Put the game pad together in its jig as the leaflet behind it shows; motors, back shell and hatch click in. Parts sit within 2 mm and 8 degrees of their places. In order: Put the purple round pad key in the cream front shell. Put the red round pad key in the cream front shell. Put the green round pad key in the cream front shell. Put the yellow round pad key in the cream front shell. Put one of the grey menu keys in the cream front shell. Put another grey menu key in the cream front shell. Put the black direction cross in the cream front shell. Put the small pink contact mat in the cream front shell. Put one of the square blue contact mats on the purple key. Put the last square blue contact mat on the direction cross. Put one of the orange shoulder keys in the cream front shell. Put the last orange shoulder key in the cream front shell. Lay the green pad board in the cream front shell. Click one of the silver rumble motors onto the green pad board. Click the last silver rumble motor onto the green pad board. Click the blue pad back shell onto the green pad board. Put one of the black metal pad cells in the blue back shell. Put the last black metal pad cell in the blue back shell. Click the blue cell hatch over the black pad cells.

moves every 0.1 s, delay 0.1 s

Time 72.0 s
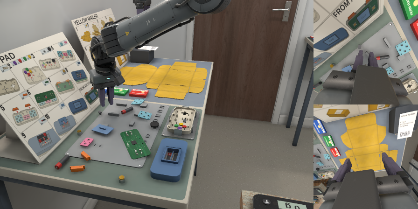C527 R486555570500600500523500597094e568510536 L453606463489598519587500550019e529510417

L485504503502496501500
L494504501501498501500
L499502500
L501502500
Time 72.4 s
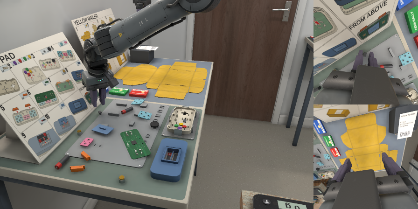C527 R486555570500600500523500597094e568510536 L449607464487597521584500554019e526510419

hold
hold
hold
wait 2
L500504500
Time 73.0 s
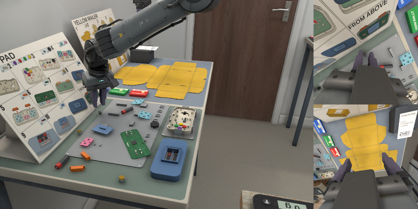C527 R486556570500600500523500597094e568510536 L449607464487597521584500554019e526510419

L500508500
L500509500
L500510500
L500509500
